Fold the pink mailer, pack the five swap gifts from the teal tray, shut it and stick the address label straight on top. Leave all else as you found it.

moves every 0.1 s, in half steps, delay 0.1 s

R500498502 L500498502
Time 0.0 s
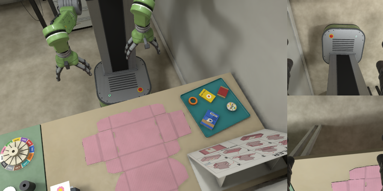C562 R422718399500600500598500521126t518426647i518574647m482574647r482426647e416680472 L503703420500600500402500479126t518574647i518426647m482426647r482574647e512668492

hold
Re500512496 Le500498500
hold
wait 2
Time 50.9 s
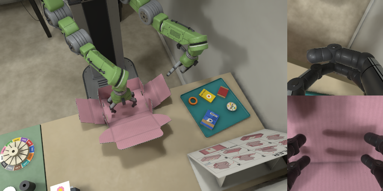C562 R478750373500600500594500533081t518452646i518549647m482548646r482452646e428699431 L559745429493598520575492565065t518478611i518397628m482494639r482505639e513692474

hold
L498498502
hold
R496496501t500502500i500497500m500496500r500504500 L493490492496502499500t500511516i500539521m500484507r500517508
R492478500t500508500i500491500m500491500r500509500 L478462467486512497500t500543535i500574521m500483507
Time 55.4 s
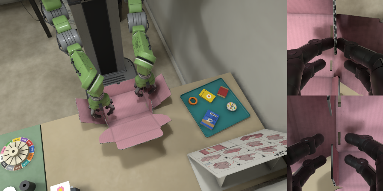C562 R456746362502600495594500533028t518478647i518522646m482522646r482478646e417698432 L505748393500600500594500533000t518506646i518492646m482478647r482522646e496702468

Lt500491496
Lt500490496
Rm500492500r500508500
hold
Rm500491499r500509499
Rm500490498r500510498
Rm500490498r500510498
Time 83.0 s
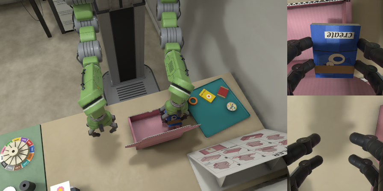C562 R461726333500600500596500529040t519472647i518528647m482528647r482473646e447687406 L535733350501600500598499520058t519537647i518462647m482463647r482537647e534687426

L412526470498484502500
L445554481498492502500
L473576492498496502500
L492582498
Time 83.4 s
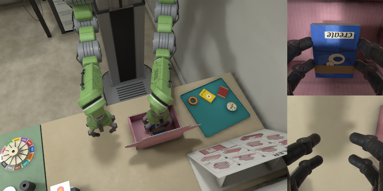C562 R461726333500600500596500529040t519472647i518528647m482528647r482473646e447687406 L518744343501600501596499530058t519537647i518462647m482463647r482537647e526690420

L500574502
L502556502
L504532503
L502512502
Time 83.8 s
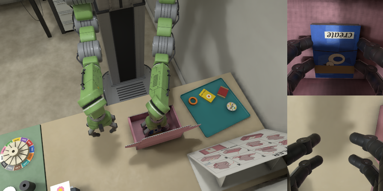C562 R461726333500600500596500529040t519472647i518528647m482528647r482473646e447687406 L518757343501600501595499530058t519537647i518462647m482463647r482537647e526694420

hold
L501498504
hold
hold
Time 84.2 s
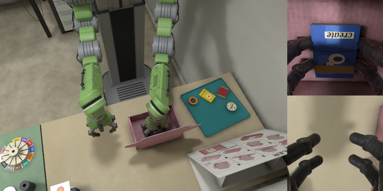C562 R461726333500600500596500529040t519472647i518528647m482528647r482473646e447687406 L518757343500600500596500530058t519537647i518462647m482463647r482537647e526695421

hold
Lt500492499i500512498m500513498r500487498
L500496502t500498500i500503500m500504500r500496500
L500494502t500501500i500499500m500499500r500501500
L502486502t500501500i500499500m500499500r500501500
L502450502t500502500i500498500m500498500r500502500
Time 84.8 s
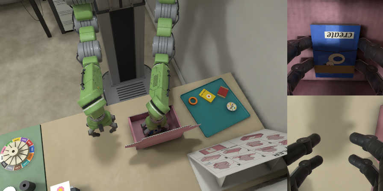C562 R461726333500600500596500529040t519472647i518528647m482528647r482473646e447687406 L518756343500600500596500530061t519538647i518461647m482461647r482538647e526695421

L505412503t500502500i500498500m500498500r500502500
L522400511t500506500i500494500m500494500r500506500
L545414521t500507500i500494500m500493500r500507500
L579448534i500495500
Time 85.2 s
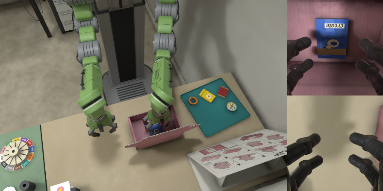C562 R461726333500600500596500529040t519472647i518528647m482528647r482473646e447687406 L523737345500600499596500530071t519544647i518456647m482456647r482543647e528689422

L607480544
L621496549
L620500551
L614504560502492500500
